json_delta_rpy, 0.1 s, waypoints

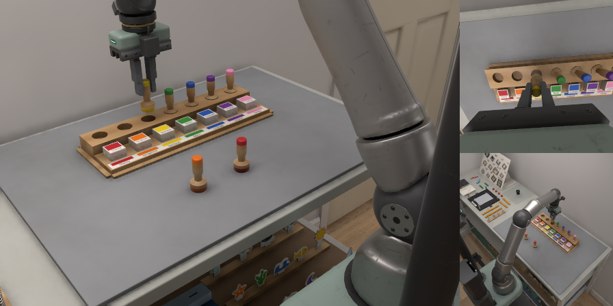R 600 100 976, -1 0 -100, 0 -100 0, 17. Camera -229 556 1371, 67 -54 -51, -64 -77 -1

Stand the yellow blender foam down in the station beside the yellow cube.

{"arm": {"position": {"x": 3.2, "y": -0.5, "z": -15.3}, "rotation": {"roll": -0.1, "pitch": -0.2, "yaw": -0.3}, "grip": 0.08}}
